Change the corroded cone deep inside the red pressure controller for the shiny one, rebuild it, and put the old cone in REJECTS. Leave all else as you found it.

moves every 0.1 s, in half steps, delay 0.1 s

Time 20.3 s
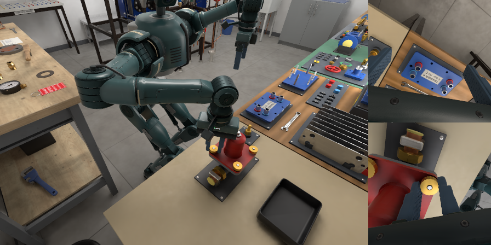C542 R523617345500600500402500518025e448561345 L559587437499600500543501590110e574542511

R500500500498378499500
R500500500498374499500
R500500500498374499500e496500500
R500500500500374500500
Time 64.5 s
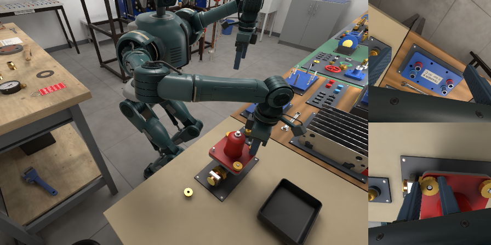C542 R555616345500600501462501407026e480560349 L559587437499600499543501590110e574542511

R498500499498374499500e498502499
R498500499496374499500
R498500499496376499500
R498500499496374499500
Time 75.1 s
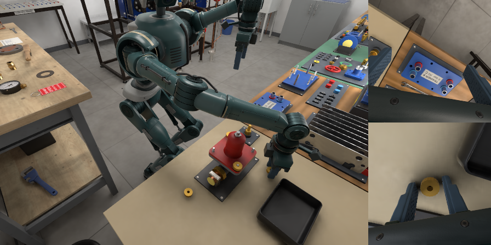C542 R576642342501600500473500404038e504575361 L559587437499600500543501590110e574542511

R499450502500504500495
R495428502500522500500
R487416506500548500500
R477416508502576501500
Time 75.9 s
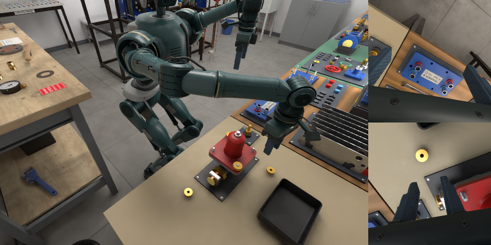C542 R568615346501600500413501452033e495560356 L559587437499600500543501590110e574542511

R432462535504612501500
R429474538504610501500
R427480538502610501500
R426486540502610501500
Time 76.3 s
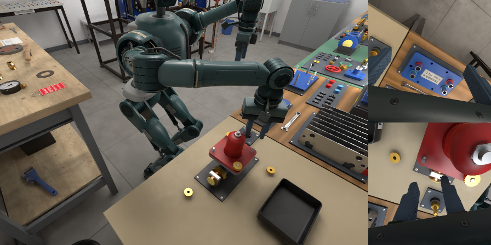C542 R554608353501600500404501528033e480553351 L559587437499600500543501590110e574543511

R429494538504608501500e436490488
R443510531504594501500e452494492
R462522519504576501500
R481518510502546501500
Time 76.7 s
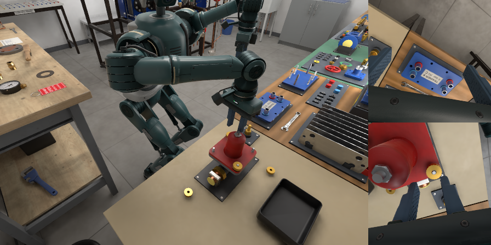C542 R541608360501600500446501584033e467551348 L559587437499600500543501590110e574542511

hold
hold
hold
R501516498501500503500
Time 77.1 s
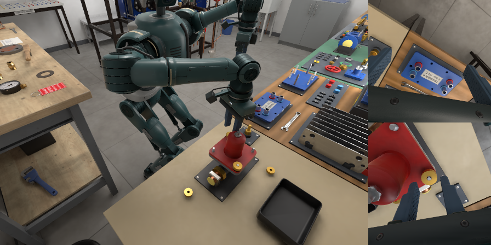C542 R539609361501600500458500591033e465552348 L559587437499600500543501590110e574542511

R501528498
R501534498
R500528500
R499522502
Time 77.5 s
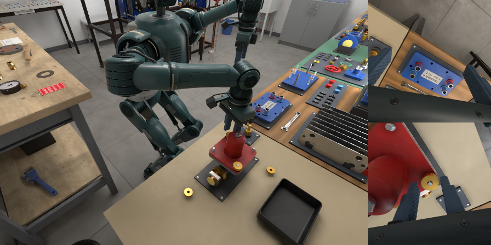C542 R539615360500600500459500591033e466553347 L559587437499600500543501590110e574542511

R500512500500500500467
hold
hold
hold
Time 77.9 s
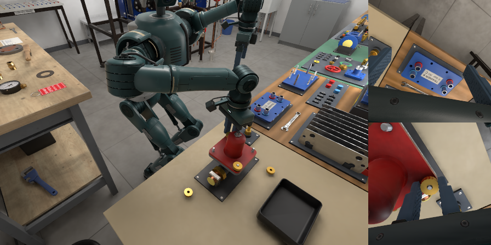C542 R539617361500600501459500591025e466554347 L559587437499600500543501590110e574542511

R500500500500492500500
R500500500500452500500
R500500500500410500500
R500500500500386500500e498502499
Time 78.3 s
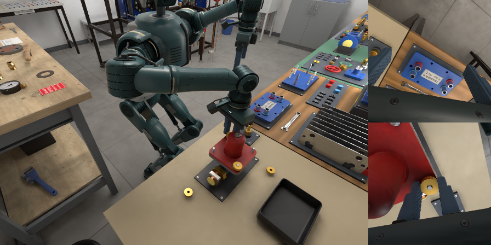C542 R540617360500600501440499580025e466555347 L559587437499600500543501590110e574542511

R500500500499382497500
R500500500499382497500
R499500502499380497500
R499500502499380497500
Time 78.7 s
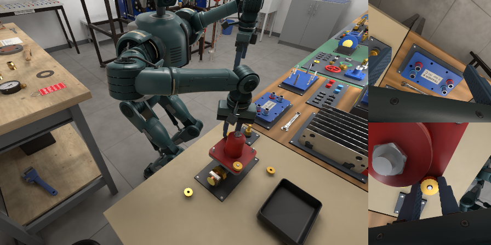C542 R540617360499600501400499509025e466556347 L559587437499600500543501590110e574542511

R499500502499380497500e498504499
R499500502501380498500
R497500501501382498500
R497500501501382498500
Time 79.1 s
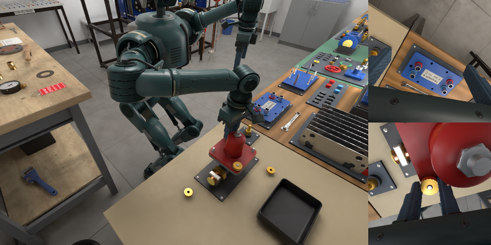C542 R540617360499600500428500430025e466558347 L559587437499600500543501590110e574543511

R497500501501380498500e496504499
R497500501501380498500
R498500499501380498500
R498500499501382498500
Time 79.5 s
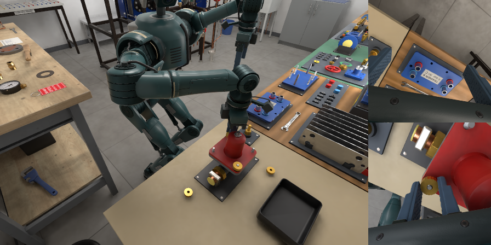C542 R540617361500600500505500400025e466559346 L559587437499600499543501590110e574542511

R498500499500382500500e498502499
R498500499500382500500
R498500499500382500500
R498500499499380497500
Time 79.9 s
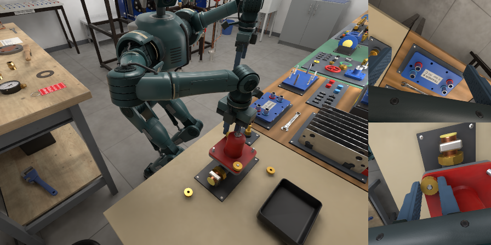C542 R540617361499600501579501438025e466560346 L559587437499600500543501590110e574543511

R498500499499382497500e498502499
R498500499499382497500
R498500499499382497500
R498500499499382497500
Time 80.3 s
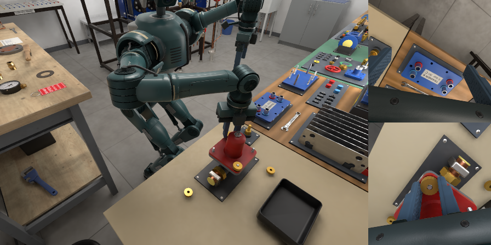C542 R540617361499600501598500518025e466561346 L559587437499600500543501590110e574542511

R498500499501382498500e500500500
R500500500501382498500
R500500500499380497500
R500500500499382497500
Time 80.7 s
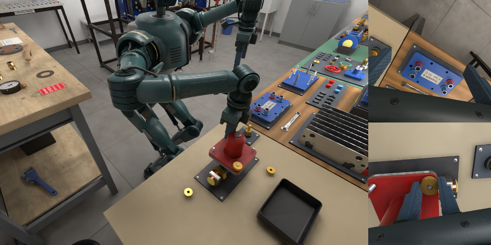C542 R539617361499600501551500586025e466562346 L559587437499600500543501590110e574542511

R500500500501390498500
R500500500500430500500
R500500500500470500500e496492500
hold
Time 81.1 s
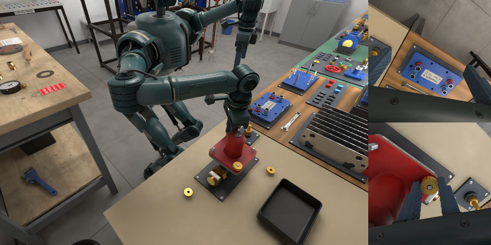C542 R539617361499600500491500600025e466564345 L559587437499600500543501590110e574542511

hold
R500500500500500500510
R500500500500500500508
hold
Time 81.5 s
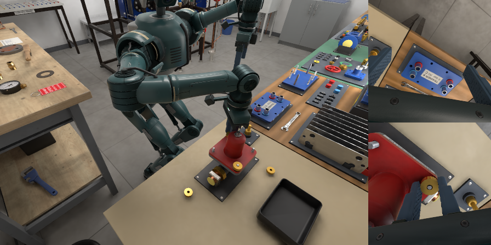C542 R539617361499600500490500599030e466563346 L559587437499600500543501590110e574542511

hold
R500500500500510500500
R500500500500550500500
R500500500502596501500
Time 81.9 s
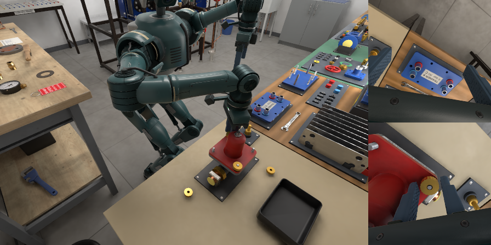C542 R539617361499600500496500600033e466563346 L559587437499600500543501590110e574542511

R502502501502620501500
R502500501500624500500
R500500500499626502500e497490501
R500500500501626503500
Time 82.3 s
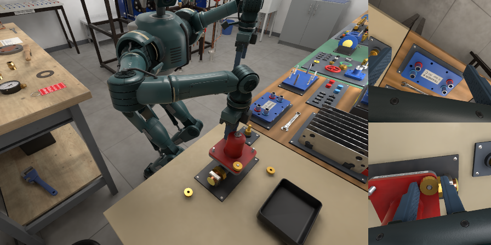C542 R540617361500600500571500570033e466563345 L559587437499600500543501590110e574542511

R500500500501626503500
R500500500500624500500
R500500500500626500500e497492501
R500500500502624501500
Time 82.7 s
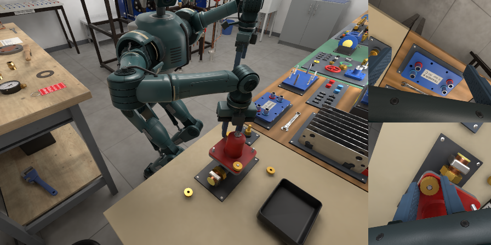C542 R540617361500600500599500487033e466562346 L559587437499600500543501590110e574542511

R500500500501626503500
R500500500501626503500e499490502
R500500500499624502500
R500500500499624502500
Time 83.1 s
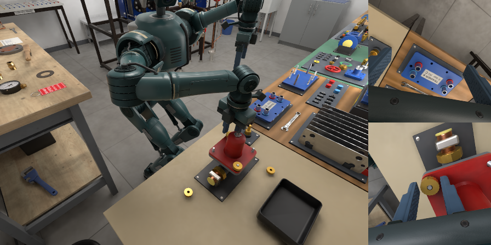C542 R540617361499600501552501414033e466560346 L559587437499600500543501590110e574542511

R500500500499626502500
R500500500500626500500
R500500500500626500500e499490502
R500500500501626503500
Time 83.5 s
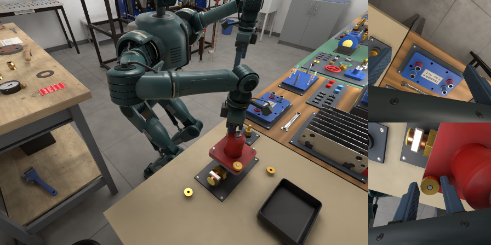C542 R540617361500600500465500406033e466559346 L559587437499600500543501590110e574542511

R500498500501626503500
R500500500501626503500e499492502
R500500500500624500500
R500500500500616500467
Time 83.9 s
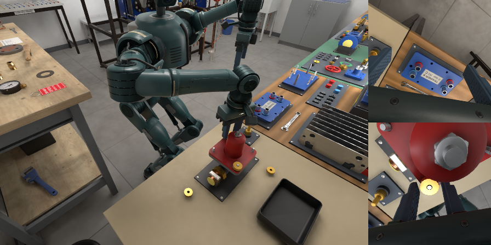C542 R540617361499600501405500470033e466557347 L559587437499600500543501590110e574542511

R500500500499576502500
hold
R500500500500504500500
R500500500500492500500
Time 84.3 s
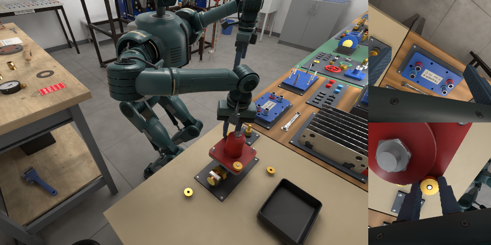C542 R540617361499600500401499514026e466557347 L559587437499600500543501590110e574542511

R500500500500450500500e500498500
R500500500501404498500
R500500500501380498500
R500500500499374497500
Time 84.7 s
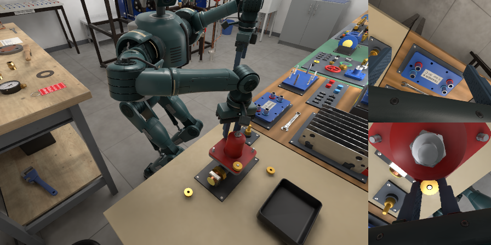C542 R540617361499600501405499469026e466557347 L559587437499600500543501590110e574542511

R500500500499374497500e498504499
R500500500501376498500
R500500500501374498500
R500500500501374498500
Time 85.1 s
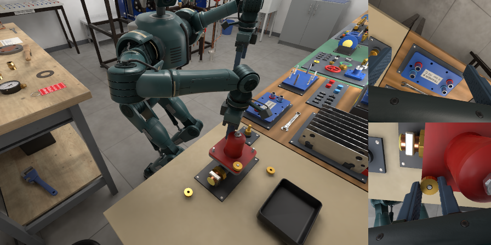C542 R540617361499600500465499406026e466558346 L559587437499600500543501590110e574542511

R500500500501374498500e498504499
R500500500501376498500
R500500500501374498500
R500500500501374498500e496502499
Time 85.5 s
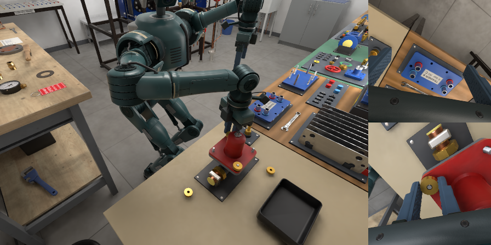C542 R540617361499600500551500414026e466560346 L559587437499600499543501590110e574543511

R500500500501374498500
R500500500501374498500
R500500500501374498500
R500500500501374498500
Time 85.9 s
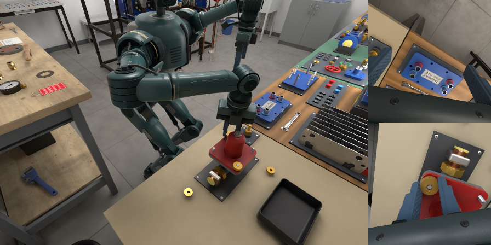C542 R540617361499600501600501498026e466562346 L559587437499600500543501590110e574542511

R500500500499374497500e498502499
R500500500499376497500
R500500500501374498500
R500500500501374498500
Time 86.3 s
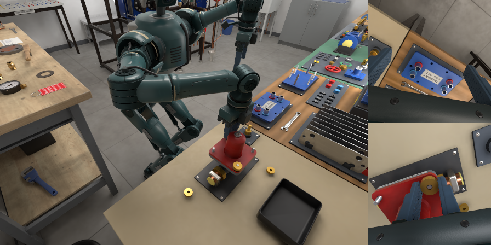C542 R540617361499600500572501570026e467562346 L559587437499600500543501590110e574542511

R500500500501376498500e498504499
R500500500501384498500
R500500500501424498500
R500500500503470499500
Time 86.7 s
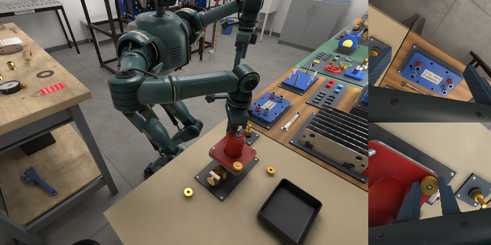C542 R540617361499600500496500600026e467563345 L559587437499600500543501590110e574542511

hold
hold
R500500500500500500510
R500500500500500500508
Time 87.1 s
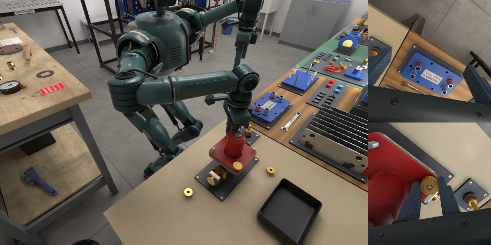C542 R540617361499600500490500600026e466564345 L559587437499600500543501590110e574542511

hold
hold
R500500500502508501500
R500500500502550501500
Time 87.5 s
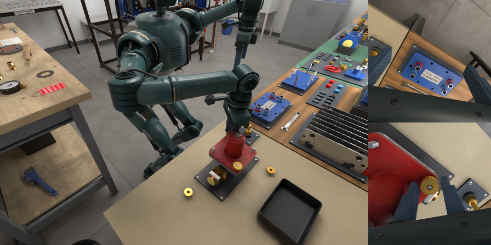C542 R540616361499600500490500600034e466564345 L559587437499600500543501590110e574542511

R500500500500596500500e497492501
R500500500500620500500
R499500502502624501500
R500500500501626503500e502494501
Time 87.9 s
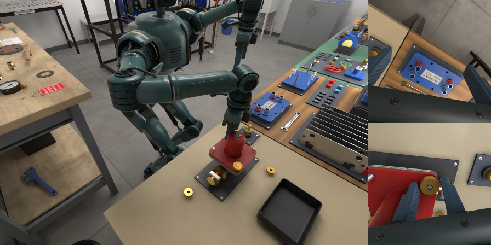C542 R540616361500600500554500584034e466563346 L559587437499600500543501590110e574542511

R500500500501626503500
R502498501499626502500
R500502500500626500500e499492502
R500500500500624500500
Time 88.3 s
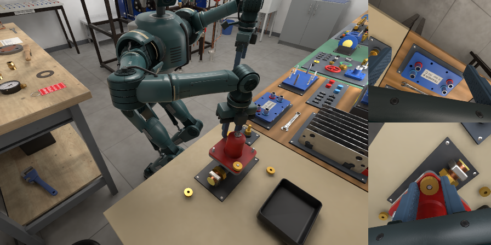C542 R540616361499600500600501509034e466562346 L559587437499600500543501590110e574542511

R500498500502626501500
R500500500501624503500
R498502499501626503500e499490502
R500500500499624502500
